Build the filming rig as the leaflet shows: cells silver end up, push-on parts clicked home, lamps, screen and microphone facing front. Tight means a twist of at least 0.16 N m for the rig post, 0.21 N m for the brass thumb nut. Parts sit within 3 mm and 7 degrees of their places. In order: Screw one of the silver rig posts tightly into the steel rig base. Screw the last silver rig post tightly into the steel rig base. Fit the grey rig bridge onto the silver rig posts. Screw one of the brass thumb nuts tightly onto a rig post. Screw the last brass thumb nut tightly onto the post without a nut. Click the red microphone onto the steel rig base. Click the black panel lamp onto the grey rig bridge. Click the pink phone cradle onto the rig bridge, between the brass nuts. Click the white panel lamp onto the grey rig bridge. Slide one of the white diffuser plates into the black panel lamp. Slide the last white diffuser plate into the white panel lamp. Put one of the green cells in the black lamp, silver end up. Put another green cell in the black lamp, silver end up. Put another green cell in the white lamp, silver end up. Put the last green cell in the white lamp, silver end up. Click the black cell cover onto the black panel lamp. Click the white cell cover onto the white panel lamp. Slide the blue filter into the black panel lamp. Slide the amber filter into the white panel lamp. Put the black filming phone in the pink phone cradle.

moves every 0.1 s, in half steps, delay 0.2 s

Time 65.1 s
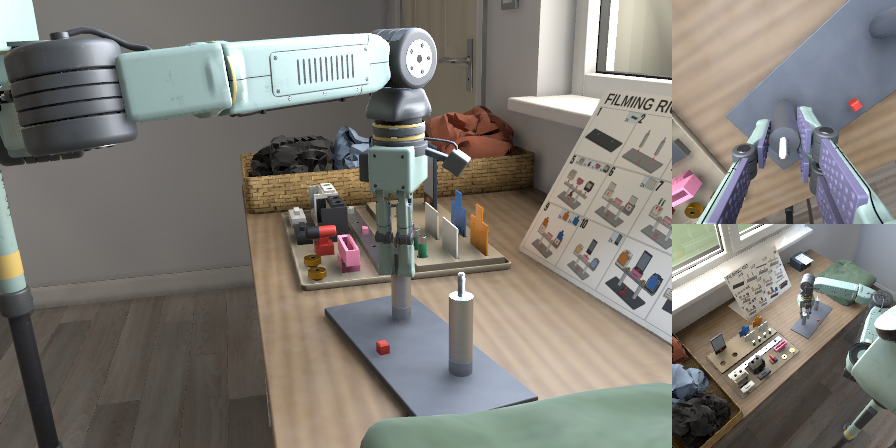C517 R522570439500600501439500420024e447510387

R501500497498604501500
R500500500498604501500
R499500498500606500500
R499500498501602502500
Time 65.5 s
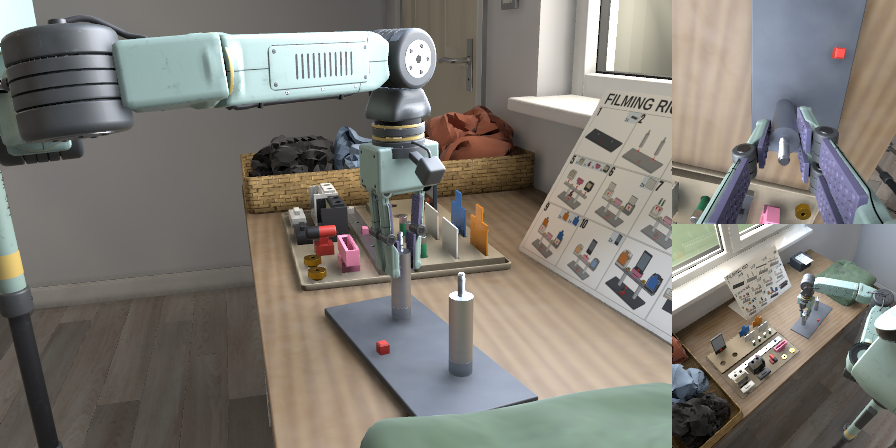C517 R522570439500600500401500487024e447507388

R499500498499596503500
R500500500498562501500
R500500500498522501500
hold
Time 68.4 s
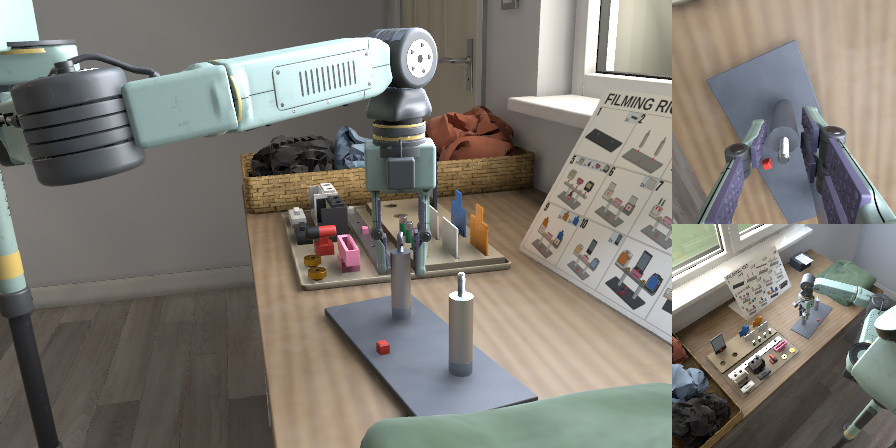C517 R522570438500600500596500527033e448518387

R500500500500388500500
R500500500500388500500e503516501
R500500500500388500500
R500500500500390500500
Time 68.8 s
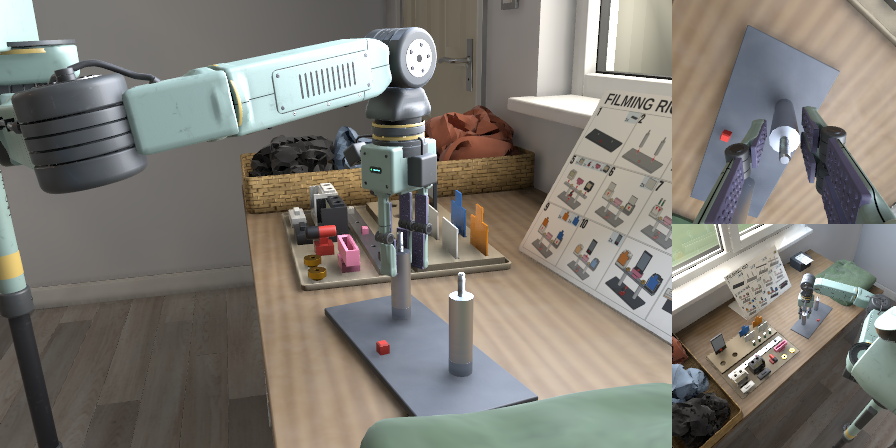C517 R522570439500600500554500584033e449520387

R500500500500388500500
R500500500500398500500
R500500500500434500500
hold
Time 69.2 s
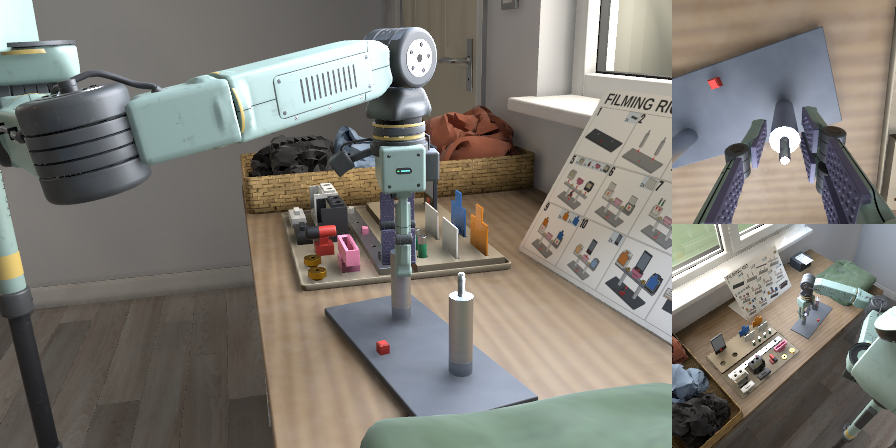C517 R522570438500600500477500597033e449521387

R500500500500496500500
hold
hold
R500500500500518500481
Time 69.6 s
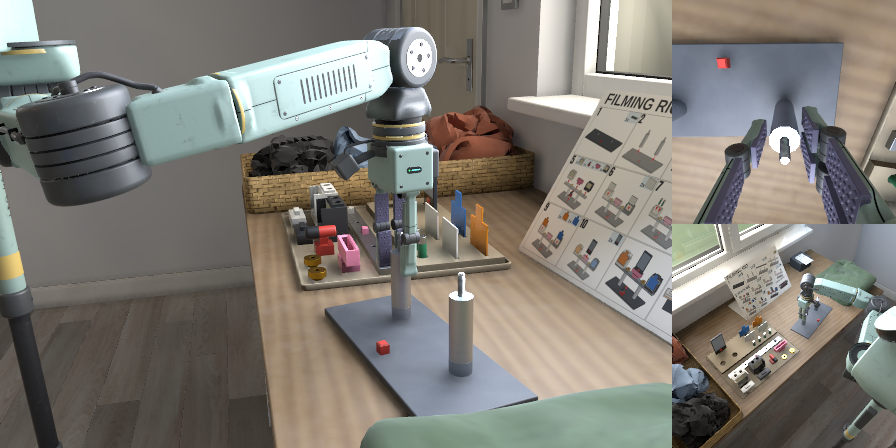C517 R522570439500600500466500594033e449521387

R500500500500538500500
R500500500500566500500
R500500500500590500500
R500500500500604500500
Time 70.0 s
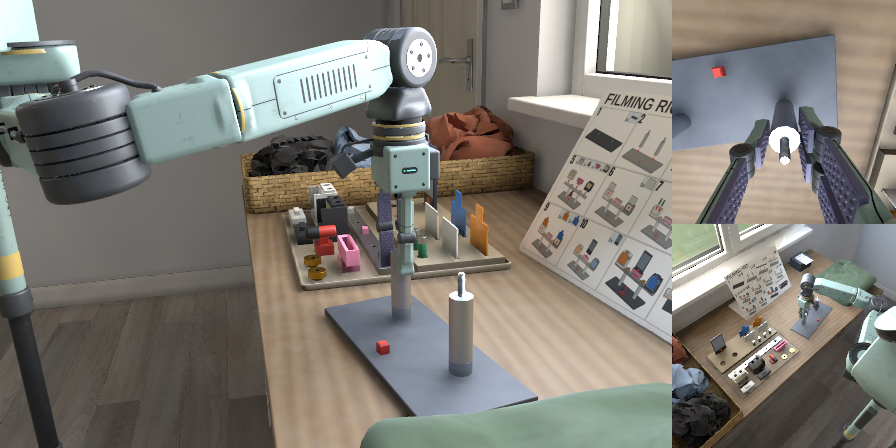C517 R522570439500600500493500600025e449521387

R500500500500606500500
R502500499500602500500e500498500
R502500499500602500500
R500500500500604500500
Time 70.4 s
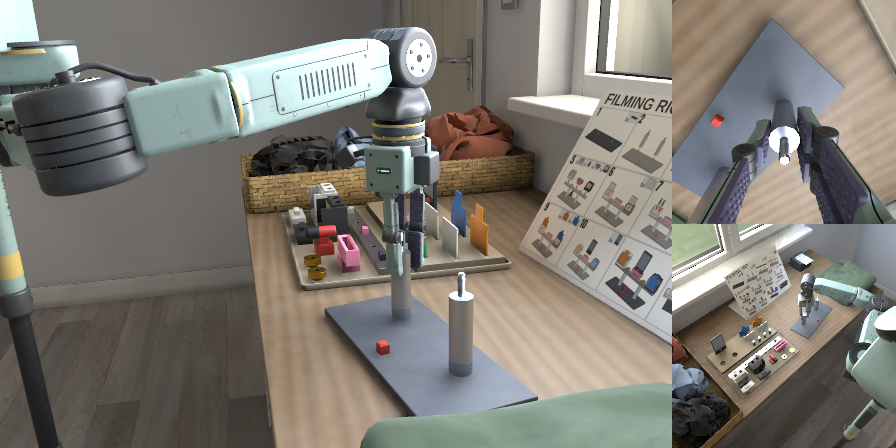C517 R522570439500600500572500570024e448519387

R500500500498604501500
R502500499498606501500
R502500499500604500500
R502500499500604500500e501494502
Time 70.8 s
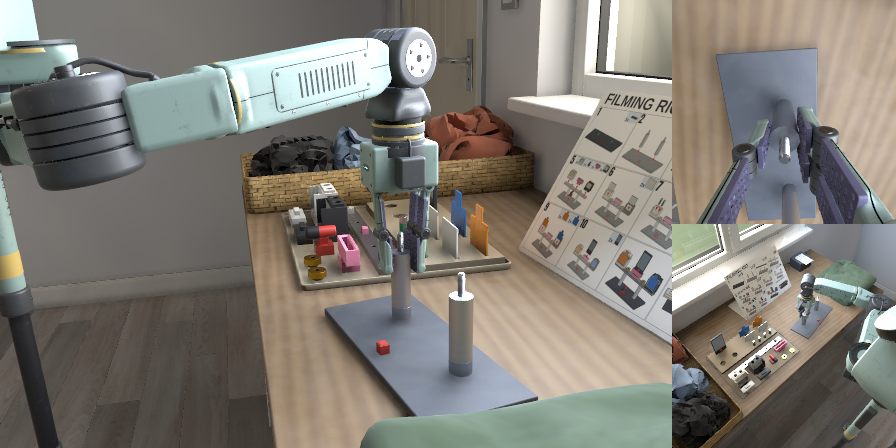C517 R522570439500600500600500510024e448517387

R502500499498604501500
R502500499498604501500
R502500499500604500500
R502500499500606500500
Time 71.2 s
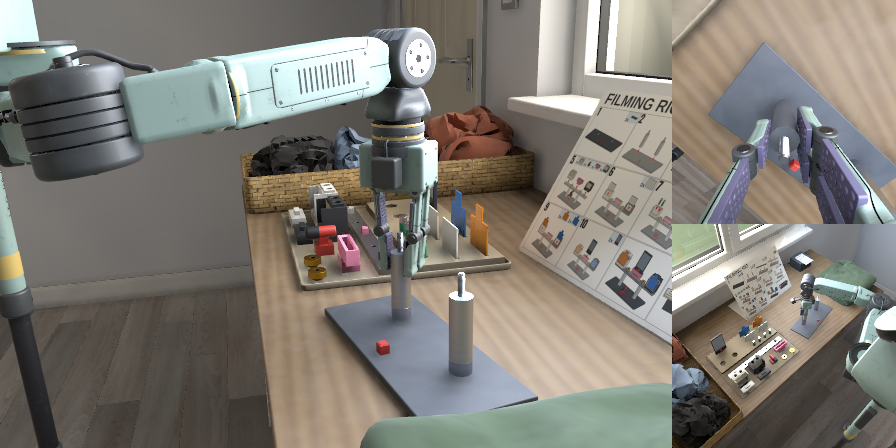C517 R522570439500600500578500437024e448516387

R502500499500604500500e500496500
R502500499500604500500
R502500499501602502500
R502500499501604502500
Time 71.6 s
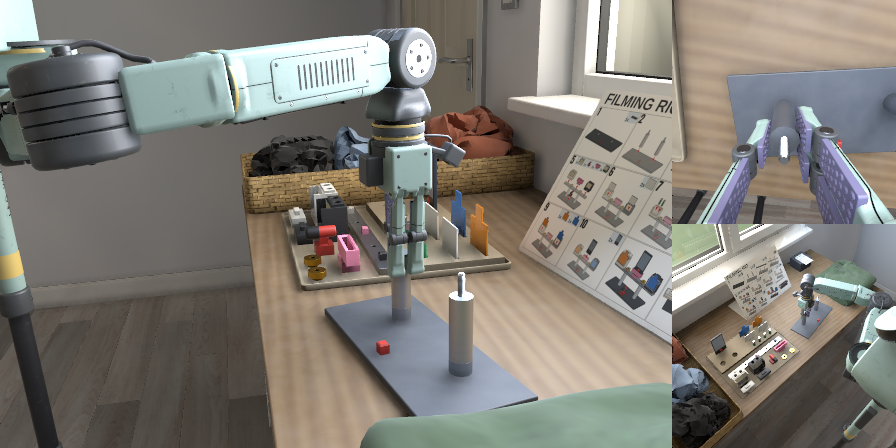C517 R522570439500600500511500401024e448514387

R502500499500604500500
R501500497500604500500
R501500497500604500500
R502500499498604501500
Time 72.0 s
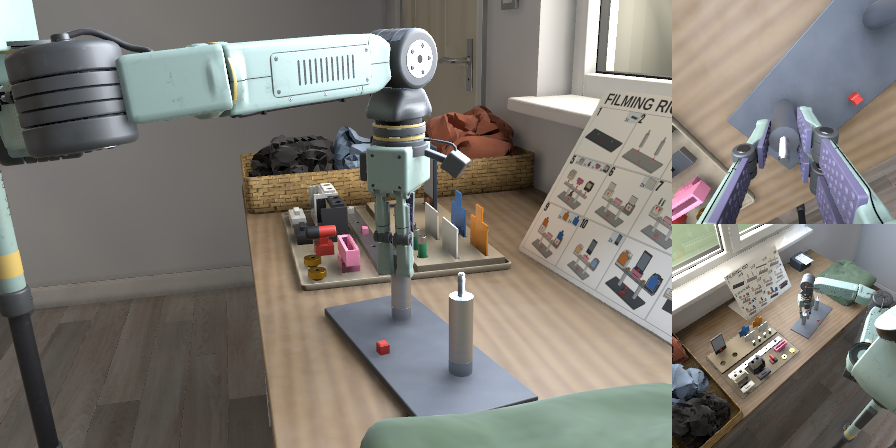C517 R522570439500600501438500421024e447511387

R500500500498604501500
R499500498498606501500e499488503
R499500498498604501500
R499500498498604501500
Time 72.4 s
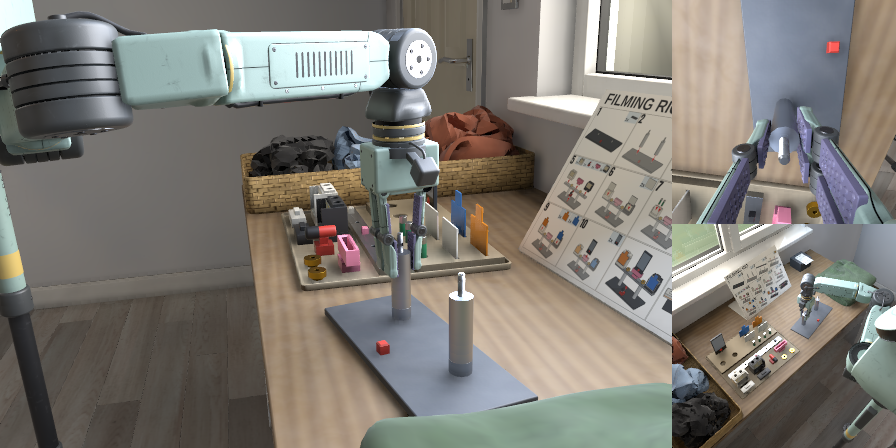C517 R522570439500600501401500487024e447507388

R500500500498596501500
R500500500501562502500
hold
hold
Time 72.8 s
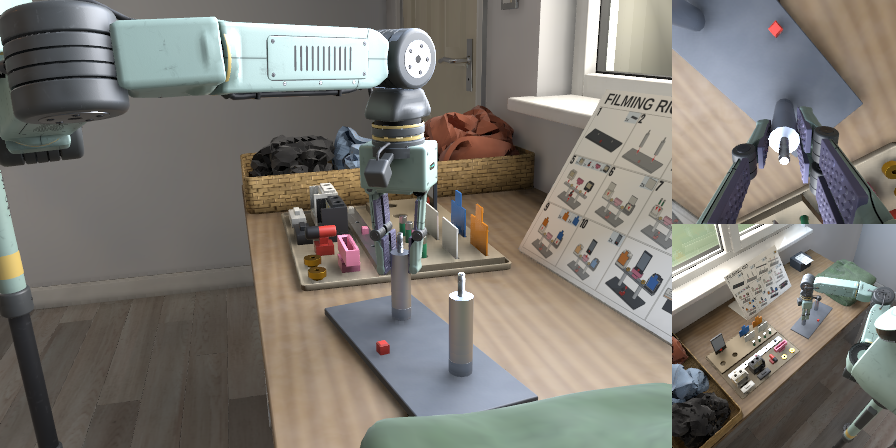C517 R522570439500600500413500549024e447504388

hold
R500500500500478500510
R500500500500452500509
R500500500500422500500
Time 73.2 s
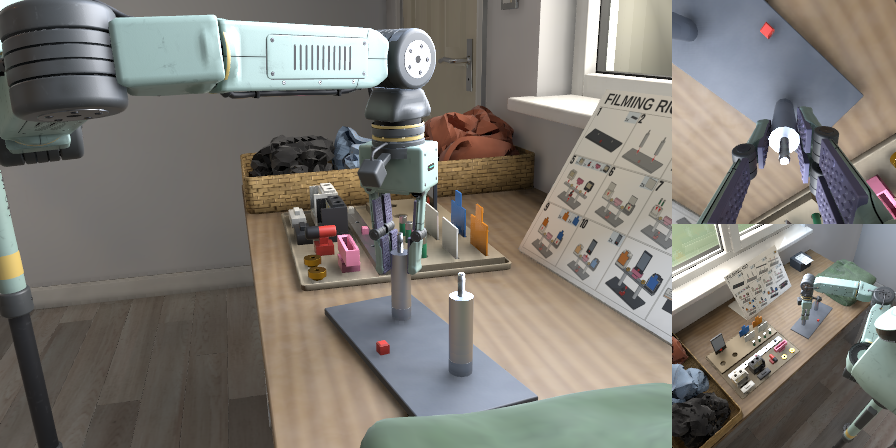C517 R522570439500600500411500545024e447504388

R500502500500402500500
R500502500500390500500
R500500500500388500500e502524496
R500498500500388500500
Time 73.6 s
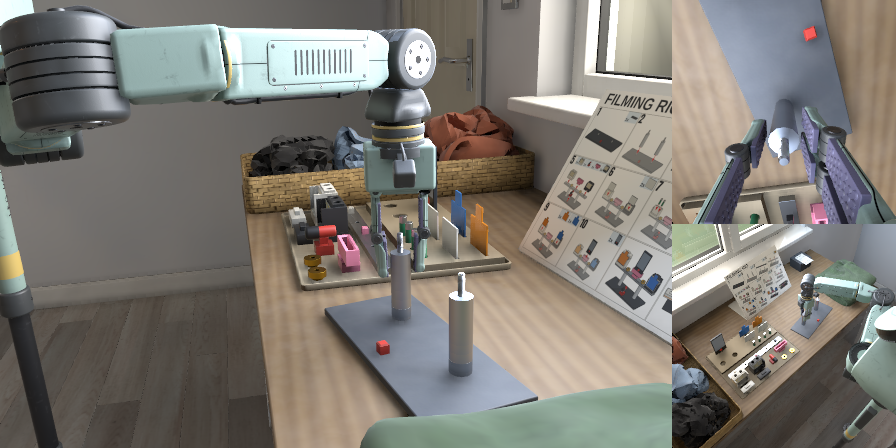C517 R522570439500600501402500479033e447507388

R500500500500390500500
R500500500500390500500
R500500500500388500500
R500500500500390500500
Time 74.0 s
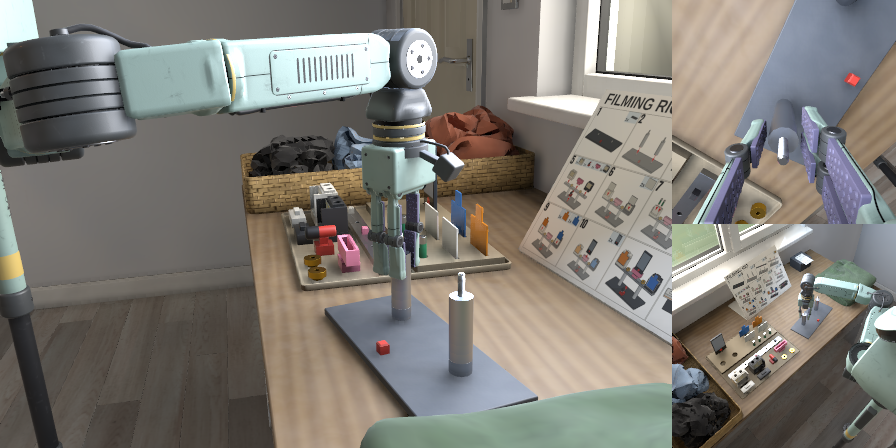C517 R522570438499600501449500414033e448511387

R500500500500388500500
R500502500502390499500
R500502500502390499500
R500500500500388500500
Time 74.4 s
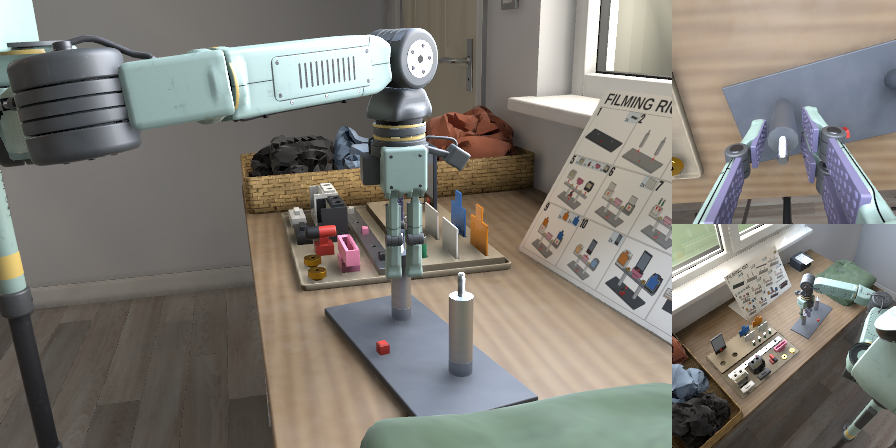C517 R522570438499600501538501408033e448514387

R500498500500388500500
R500500500500390500500
R500500500500388500500e502518499
R500500500502388499500
